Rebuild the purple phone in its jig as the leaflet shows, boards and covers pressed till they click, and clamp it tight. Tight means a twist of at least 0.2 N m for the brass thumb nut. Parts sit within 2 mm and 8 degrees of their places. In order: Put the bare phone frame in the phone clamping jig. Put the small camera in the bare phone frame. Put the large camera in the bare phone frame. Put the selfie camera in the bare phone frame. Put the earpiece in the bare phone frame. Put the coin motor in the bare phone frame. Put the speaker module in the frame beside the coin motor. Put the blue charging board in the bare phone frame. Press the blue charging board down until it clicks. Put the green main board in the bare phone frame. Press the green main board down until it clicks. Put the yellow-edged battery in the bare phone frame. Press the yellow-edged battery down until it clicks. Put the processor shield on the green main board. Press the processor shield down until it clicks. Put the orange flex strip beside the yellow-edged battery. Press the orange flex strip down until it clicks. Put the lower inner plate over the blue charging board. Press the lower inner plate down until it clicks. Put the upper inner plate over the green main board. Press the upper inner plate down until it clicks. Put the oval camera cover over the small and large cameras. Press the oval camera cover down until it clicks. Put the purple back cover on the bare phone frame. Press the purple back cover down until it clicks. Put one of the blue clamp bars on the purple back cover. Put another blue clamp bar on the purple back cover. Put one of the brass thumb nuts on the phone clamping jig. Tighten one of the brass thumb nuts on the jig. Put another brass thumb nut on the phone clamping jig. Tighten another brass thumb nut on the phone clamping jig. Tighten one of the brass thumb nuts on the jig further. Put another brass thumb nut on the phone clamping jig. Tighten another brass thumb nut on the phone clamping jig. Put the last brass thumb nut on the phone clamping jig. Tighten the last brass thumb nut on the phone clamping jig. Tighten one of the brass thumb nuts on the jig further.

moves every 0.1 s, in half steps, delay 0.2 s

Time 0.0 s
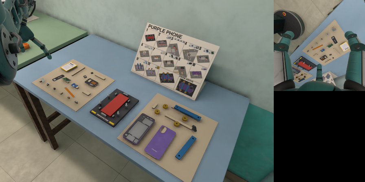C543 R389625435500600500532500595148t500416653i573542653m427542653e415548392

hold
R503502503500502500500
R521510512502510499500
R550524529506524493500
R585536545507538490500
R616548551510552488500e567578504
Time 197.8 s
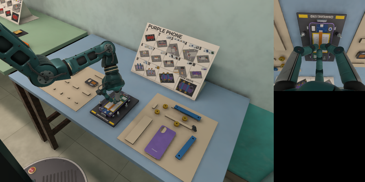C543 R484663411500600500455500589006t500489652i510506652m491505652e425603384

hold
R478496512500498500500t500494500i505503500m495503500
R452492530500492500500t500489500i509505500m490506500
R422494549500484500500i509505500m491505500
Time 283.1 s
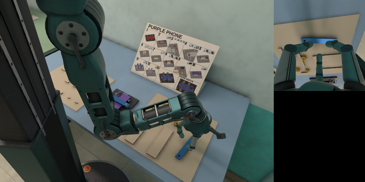C543 R564664357499600501405499470042t500471652i525515653m474515652e486628350

hold
R499532502
R499562502
R500558500
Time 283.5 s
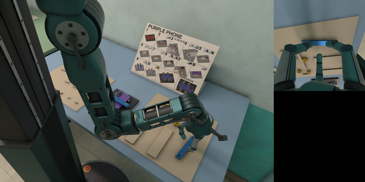C543 R565666358500600500404500471042t500471652i525515653m474515652e485628350

R500534500
R500516500
R500508500
R500504500
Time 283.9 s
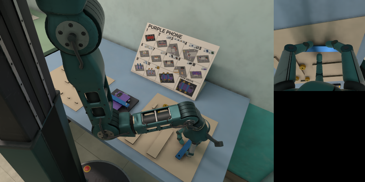C543 R565675358500600500404500470042t500471652i525515653m474515652e483629350

hold
hold
Rt500505500i495497500m504498500
hold
Rt500505500m504498500
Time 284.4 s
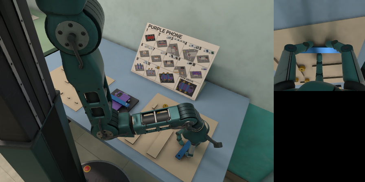C543 R565675358500600500404500470042t500471652i525515653m474515652e483629350

Rt500501500i499499500
Rt500504499i495497498m505497498
R500500500t500508497i490494496m510494496
Rt500510496i487492494m513493494
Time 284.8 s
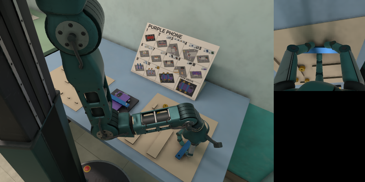C543 R565675358500600500404500470032t500476652i521512652m478512652e483629350

hold
Ri492495496
hold
hold
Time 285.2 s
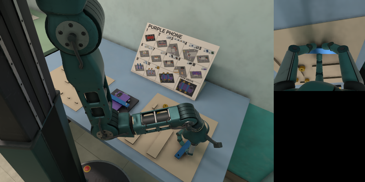C543 R565675358500600500404500470023t500482650i514508650m478513652e483629350

R500492500
R500484500
R500470500500498500500
R495458503500496500500
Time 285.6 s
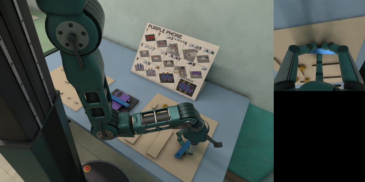C543 R565674358500600500404500470023t500482650i514508650m478513652e483629350

R475436516500484500500
R448424531500468500500
R418444548499454502500
R398476559499446502500
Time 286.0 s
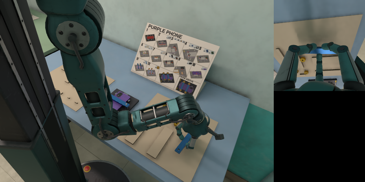C543 R560661361501600500409501459023t500482650i514508650m478513652e482629350

R391496563499440502500
R391500563501436502500
R393502561501434502500
R395502562501432502500
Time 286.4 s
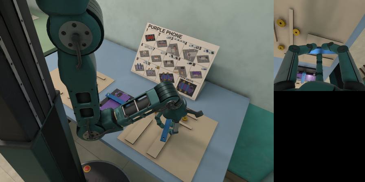C543 R538658373501600499433500426023t500482650i514508650m478513652e467629348

R395502562501430502500
R393500561501430502500
R393500561501430502500
R391502563501432502500
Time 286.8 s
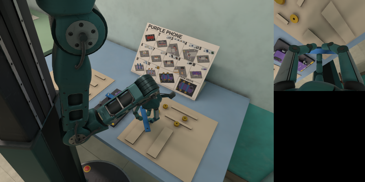C543 R516658385501600499477499403023t500482650i514508650m478513652e457628342

R391502563501436502500
R393500563501442502500
R401504557501452502500
R414508548501464502500
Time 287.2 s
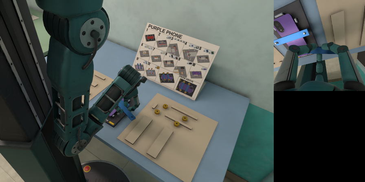C543 R493658398501600499522499403023t500482650i514508650m478513652e460627333

R438516535501476502500
R462520523501484502500
R482516512
hold
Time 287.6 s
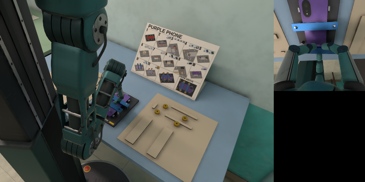C543 R479661406501600499542499409023t500482650i514508650m478513652e467627332

hold
hold
R500502500
R500504500
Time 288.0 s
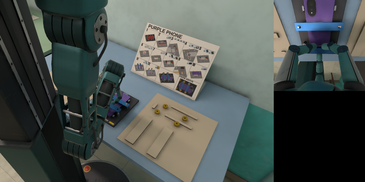C543 R479662406500600500542500409023t500482650i514508650m478513652e467627332

R500508500
R500510500
R500512500
R500512500
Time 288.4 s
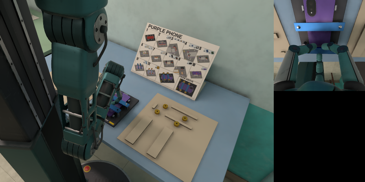C543 R479663406500600500542500409023t500482650i514508650m478513652e466627331

R500512500
R500512500
R501512498
R501512498
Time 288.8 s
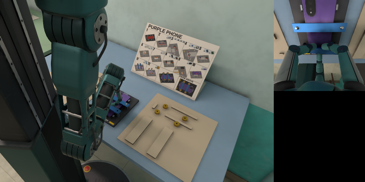C543 R479666406500600500542500409023t500482650i514508649m478513652e466627330

R501514498
R500500500500500500500
hold
hold
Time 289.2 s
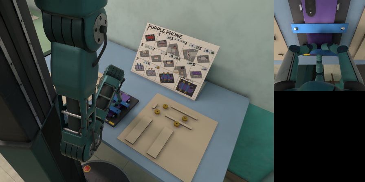C543 R479667406500600500542500409022t500483649i513507649m478513652e466627330

hold
hold
hold
hold
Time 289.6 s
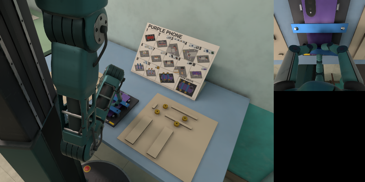C543 R479667406500600500542500409022t500483649i513507649m478513652e466627330

R501500498t500501500i497499499m511493495
Rt500495501i504502501m505497498
Rt500489503i511506503m499501500
Rt500488502i512507503m497502500
Rt500490502i512507503m496502500
Rt500496500i506503501
